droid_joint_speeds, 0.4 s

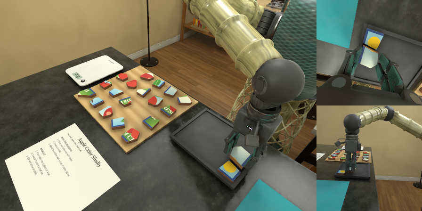R joints 118 22 65 87 -63 -78 -115, 804 -5 56, 1 0 -100, -15 -99 -1, 50. Torso joints 594. Camera 1183 5 505, -58 -46 -68, -62 78 0

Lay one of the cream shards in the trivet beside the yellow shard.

[-0.01, 0.00, -0.02, 0.01, -0.01, 0.03, 0.01, 0.59, 0.000]
